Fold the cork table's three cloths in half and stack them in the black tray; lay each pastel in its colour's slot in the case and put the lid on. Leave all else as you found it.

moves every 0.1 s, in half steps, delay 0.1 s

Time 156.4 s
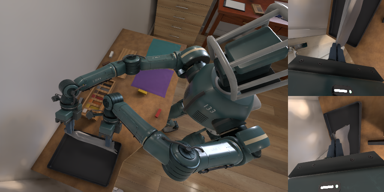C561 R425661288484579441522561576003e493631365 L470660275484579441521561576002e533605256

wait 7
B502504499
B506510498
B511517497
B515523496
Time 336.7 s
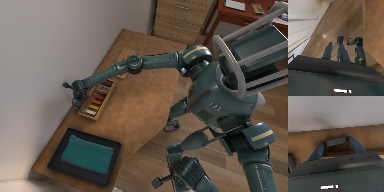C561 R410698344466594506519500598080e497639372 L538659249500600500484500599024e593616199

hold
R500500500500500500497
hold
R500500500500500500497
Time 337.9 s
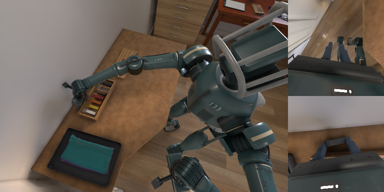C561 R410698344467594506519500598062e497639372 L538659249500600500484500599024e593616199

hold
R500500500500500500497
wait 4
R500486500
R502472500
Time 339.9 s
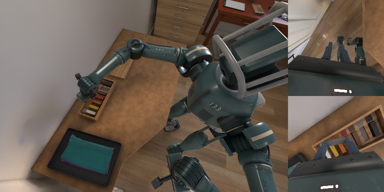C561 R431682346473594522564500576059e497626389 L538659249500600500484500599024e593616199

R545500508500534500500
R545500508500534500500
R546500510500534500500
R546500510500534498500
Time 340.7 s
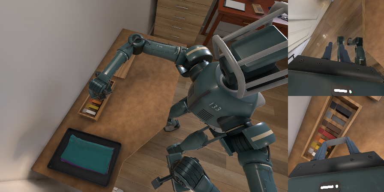C561 R450682350486594532592501538059e498624395 L538659249500600500484500599024e593616199

R548502513500534500500
R548502513500534500500
R546504512500534498500
R546506512500534498500
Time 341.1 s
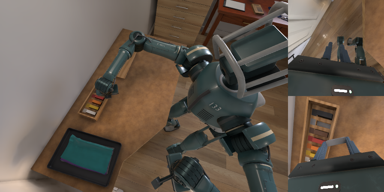C561 R462683353496594534600501510059e500624401 L538659249500600500484500599024e593616199

R548510513500534500500
R550516513500534500500
R548524511500534500500
R542530511500532498500
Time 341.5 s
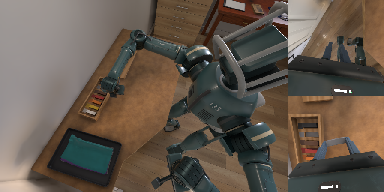C561 R473686356505594533599501483059e501627406 L538659249500600500484500599024e593616199

R526536506500524498500
R511540502500516500500
R504538499502508500500
R502532500
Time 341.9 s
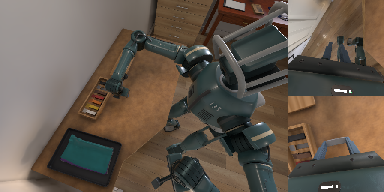C561 R477694357511594532595500468059e501631407 L538659249500600500484500599024e593616199

R500518500
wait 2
R500500500
R500502500
R500504500
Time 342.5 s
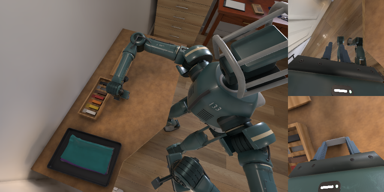C561 R477697357511594533595500467059e501632407 L538659249500600500484500599024e593616199

R500504500
R500504500
R500504500
R500504500
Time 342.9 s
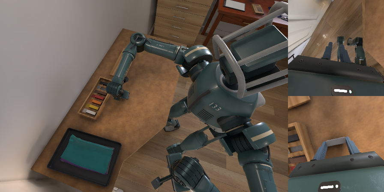C561 R477698357511594533595500467059e501632407 L538659249500600500484500599024e593616199

R500506500
R500500500
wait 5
R500500500500500500513
hold
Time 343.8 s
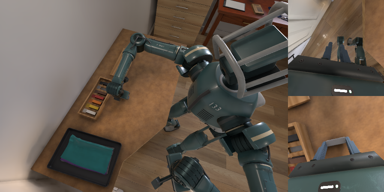C561 R477698357511594533595500467059e501632407 L538659249500600500484500599024e593616199

hold
hold
hold
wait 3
R500484500
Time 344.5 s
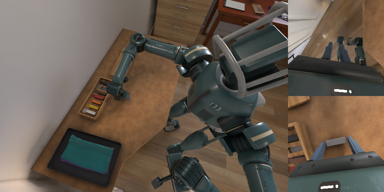C561 R477698357511594533595500467072e501632407 L538659249500600500484500599024e593616199

R500470500
R500474500496492501500
R498486499494482501497
R498492499494474499500
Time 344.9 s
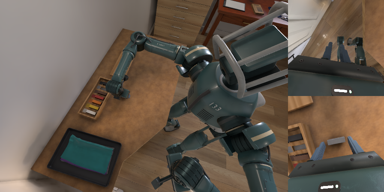C561 R477693357509594531596500471072e501630408 L538659249500600500484500599024e593616199

R501496498492470500497
R502498500490468500500
R502498500490466500497
R501500498492466500500
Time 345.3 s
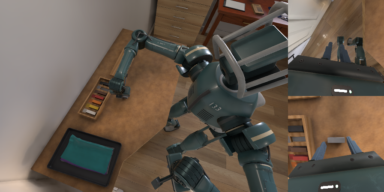C561 R478693357502596527600499495063e503630412 L538659249500600500484500599024e593616199

R501500498492468502497
R501500498492468500500
R500500500491468498497
R500500500491466498500
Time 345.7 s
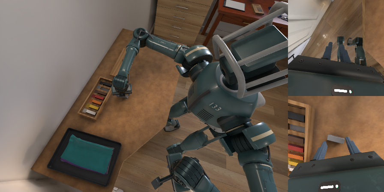C561 R478692356496598520598500520057e505630416 L538659249500600500484500599024e593616199

R500500500493466498497
R500500500493468496500
R500500500493468496497
R500500500493466498500
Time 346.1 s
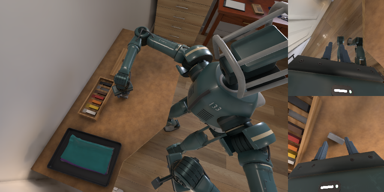C561 R478692356494599513590500544051e507631420 L538659249500600500484500599024e593616199

R500500500495466497497
R500500500495468495500e507496511
R500500500493468496497
R500500500495468495500
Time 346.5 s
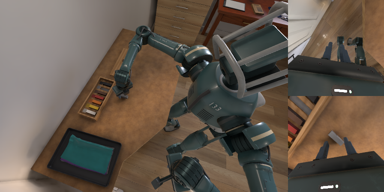C561 R478692356494600507575500566045e509631422 L538659249500600500484500599024e593616199

R500502500497466495497
R500502500497466495500
R500502500497466495500
R500502500497466495500
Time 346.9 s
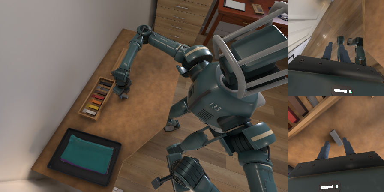C561 R478693356496600503556500583042e509631424 L538659249500600500484500599024e593616199

R500504500497468495497
R500508500497474497500
R500512500497480497500
R500522500498488499500
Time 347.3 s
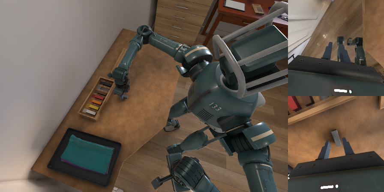C561 R478694356499600500536500593039e510633424 L538659249500600500484500599024e593616199

R500528500
R500520500
hold
hold
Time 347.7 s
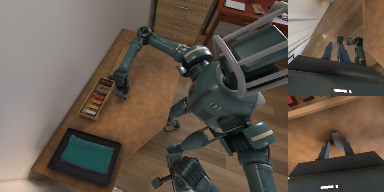C561 R478698356500600499533501594039e510634424 L538659249500600500484500599024e593616199

hold
R500500500500500500497
hold
hold
R500500500500500500497
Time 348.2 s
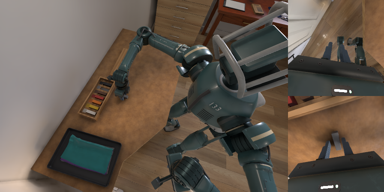C561 R478698356500600499533501594036e510634424 L538659249500600500484500599024e593616199

hold
R500500500500500500497
hold
R500500500500500500497
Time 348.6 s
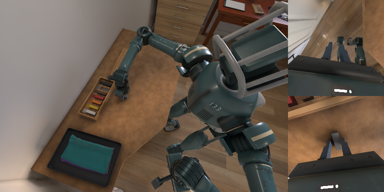C561 R478698356500600499533501594030e510634424 L538659249500600500484500599024e593616199

hold
R500500500500500500497
hold
R500500500500500500497
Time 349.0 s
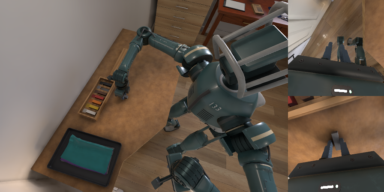C561 R478698356500600499533501594024e510634424 L538659249500600500484500599024e593616199

hold
R500500500500500500497
hold
R500500500500500500497
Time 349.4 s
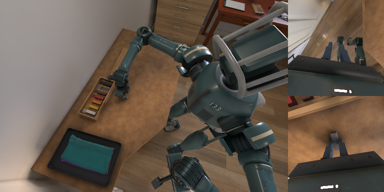C561 R478698356500600499533501594017e510634424 L538659249500600500484500599024e593616199

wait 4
R500486500
R500472500
R498458500e502478501
R492450502
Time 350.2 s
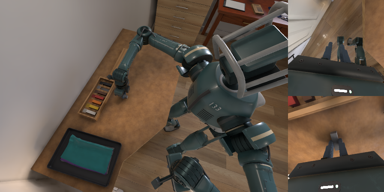C561 R478694356500600499533501594017e510632424 L538659249500600500484500599024e593617199

R475450508
R456458515
R442476522502500500500
R432488527
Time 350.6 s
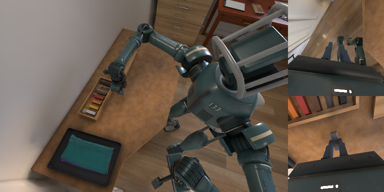C561 R471684359500600499533501594017e509629423 L538659249500600500484500599024e593617199

R427496530
R426498532
R431500529
R442504522
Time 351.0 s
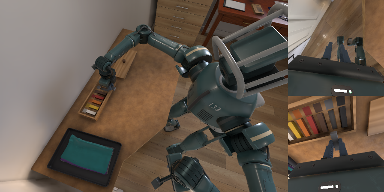C561 R455683365500600500533500594017e507629419 L538659249500600500484500599024e593617199

R459522516502502500500
R474540510
R487542505
R497532503
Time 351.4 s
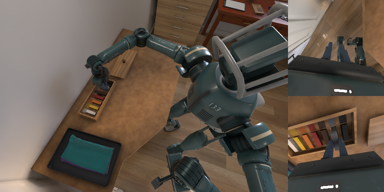C561 R447689368501600501533499594017e504632415 L538659249500600500484500599024e593617199

R500516500
R500506500
hold
hold
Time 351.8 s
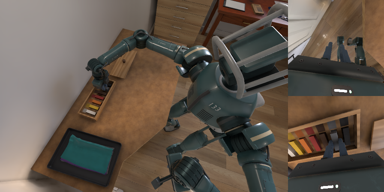C561 R447693369501600501534499594017e504633415 L538659249500600500484500599024e593617199

hold
R500500500498498500500
R500502500
R500504500
R500504498500498502500
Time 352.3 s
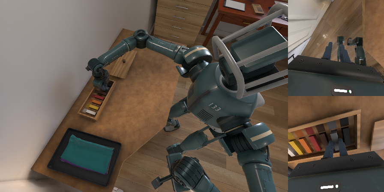C561 R446693369500600500533500594017e505633416 L538659249500600500484500599024e593617199

R498504499
R500504500500500500500
R500506500
R500506500
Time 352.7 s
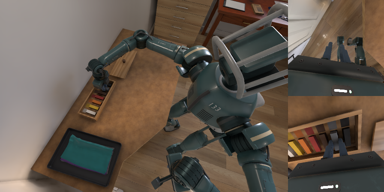C561 R446694368500600500532500595017e505634416 L538659249500600500484500599024e593617199

R500504500
R500504500
R500506500
R500500500
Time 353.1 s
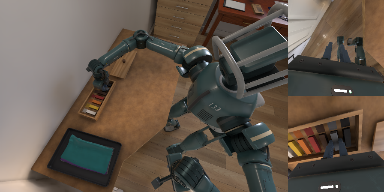C561 R446695368500600500532500595018e505634416 L538659249500600500484500599024e593617199

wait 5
R500500500500500500506
hold
hold
hold
hold
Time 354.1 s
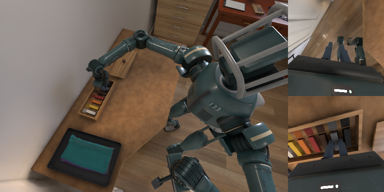C561 R446695368500600500532500595022e505634416 L538659249500600500484500599024e593617199

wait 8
R500502500500500500497
hold
hold
R500500500500500500497
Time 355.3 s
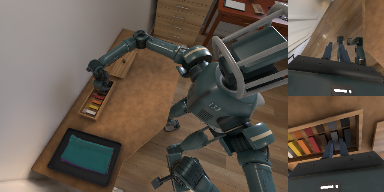C561 R446695368500600500532500595020e505634416 L538659249500600500484500599024e593617199

hold
R500500500500500500497
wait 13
R498500500
hold
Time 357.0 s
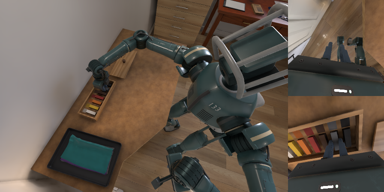C561 R446695368500600500532500595017e505634416 L538659249500600500484500599024e593617199

R498500500
hold
hold
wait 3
R500500500500500500506
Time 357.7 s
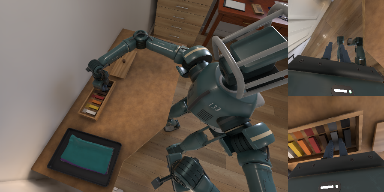C561 R446695369500600500532500595017e504634415 L538659249500600500484500599024e593617199

hold
hold
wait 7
R500488500
R500472500e500480500
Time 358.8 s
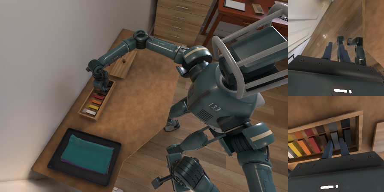C561 R446695369500600500532500595023e504634415 L538659249500600500484500599024e593617199

R500460500
R501454504500500500506
R511456522
R521460542500500500511
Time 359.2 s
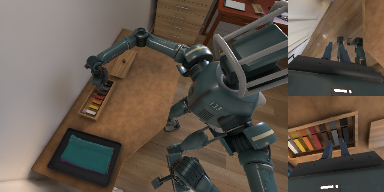C561 R446686369500600500532500595028e506629418 L538659249500600500484500599024e593616199

R528474555
R529486561500500498503
R529496561
R529498561500498500503
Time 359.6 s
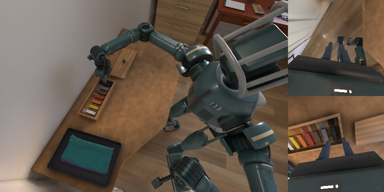C561 R452681382500600500532500595037e513629429 L538659249500600500484500599024e593616199

R529500561
R529500561500498500503
R528500563
R528500563500500500504
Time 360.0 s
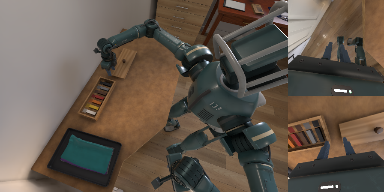C561 R459681395500600500531500595043e522630439 L538659249500600500484500599024e593616199

R530500563
R530500563501498498500
R528500563
R527500561500498500500
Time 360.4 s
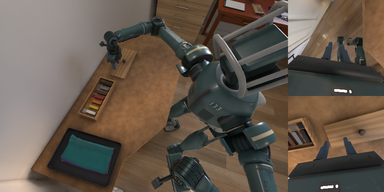C561 R465681410500600500530500595047e532632446 L538659249500600500484500599024e593616199

R527506559
R526514557500500500503
R523520554
R520520549
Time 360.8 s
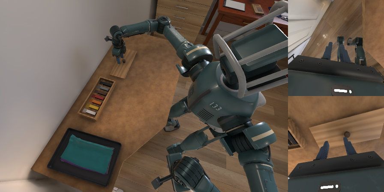C561 R471683423500600500530500596050e541633451 L538659249500600500484500599024e593616199

R517518537
R512512526
R505506513500498500500
hold
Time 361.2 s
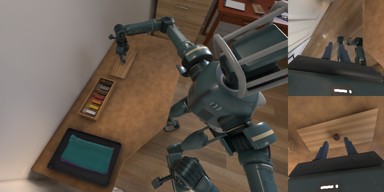C561 R474686430500600500529500596050e546634453 L538659249500600500484500599024e593616199

hold
hold
hold
R500504500
R500510498500500500497
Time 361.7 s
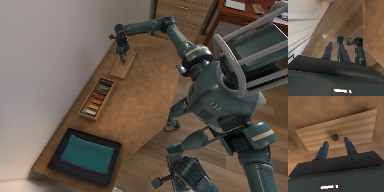C561 R474687430500600500529500596050e546634453 L538659249500600500484500599024e593616199

R501516498
R501520498
R500524498500500500497
R500526500
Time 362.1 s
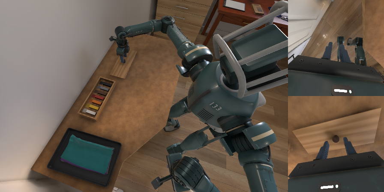C561 R474691430500600500529500596044e546634453 L538659249500600500484500599024e593616199

R500524500500500500497
R502520500
R500516500
R500512500
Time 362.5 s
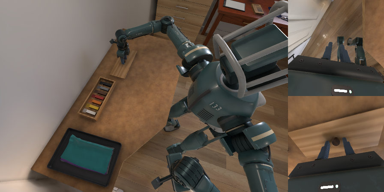C561 R474695430500600500529500596041e545634453 L538659249500600500484500599024e593616199

R500506500
R500502500
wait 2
R500500500500500500492
hold
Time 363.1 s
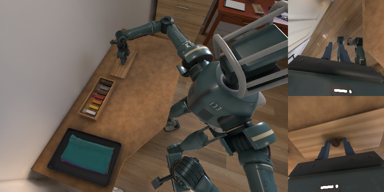C561 R474696430500600500529500596041e545635453 L538659249500600500484500599024e593616199

hold
R500500500500500500492
hold
R500500500500500500492
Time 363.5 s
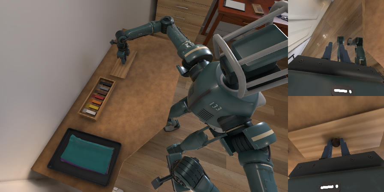C561 R474696430500600500529500596025e545635453 L538659249500600500484500599024e593616199

hold
hold
hold
R500500500500500500492
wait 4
R500490500
R500476500
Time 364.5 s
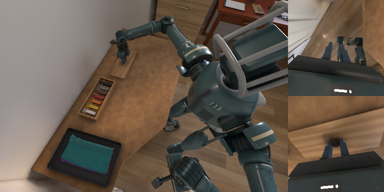C561 R474696430500600500529500596023e545635453 L538659249500600500484500599024e593616199

R498458499
R497446497
R493442489
R489446482
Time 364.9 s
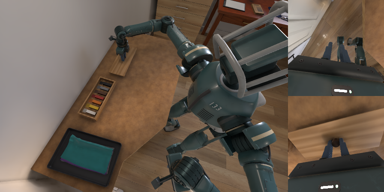C561 R473685429500600500529500596023e545634453 L538659249500600500484500599024e593616199

R485460473
R482478461
R478488450
R473490441
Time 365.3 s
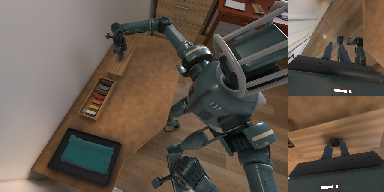C561 R470679421500600500529500596023e538633450 L538659249500600500484500599024e593616199

R470492435e452486472 Le500500500
R470494435e454482470
R470496437
R473498441500502500500
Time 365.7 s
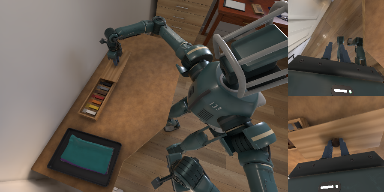C561 R463678406500600500529500596023e528630443 L538659249500600500484500599024e593616199

R474498444
R474500444
R474500443
R472500443500502500500
